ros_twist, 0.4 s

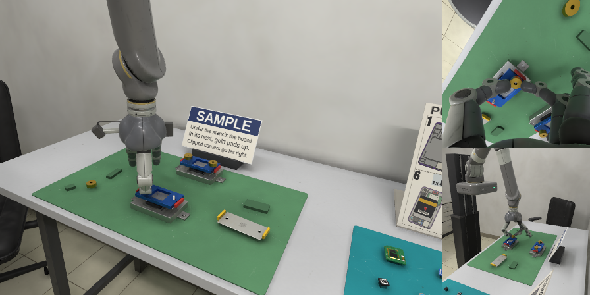R 484 -95 875, 0 0 -100, 67 74 0, 17, tips 0 -22 158, 30 112 167, 0 18 160, -30 111 167. Camera 59 -571 1254, 77 49 -41, 56 -83 6

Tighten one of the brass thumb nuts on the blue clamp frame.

twist: {linear: {x: 0.002, y: -0.004, z: 0.000}, angular: {x: -0.01, y: 0.00, z: -2.09}}
gripper: {position: 0.002}
thumb: {thumb_x: 0.000, thumb_y: 0.003, thumb_z: 0.000}
index: {index_x: 0.000, index_y: -0.010, index_z: 0.008}
middle: {middle_x: 0.000, middle_y: -0.008, middle_z: -0.003}
ring: {ring_x: 0.000, ring_y: -0.013, ring_z: 0.009}
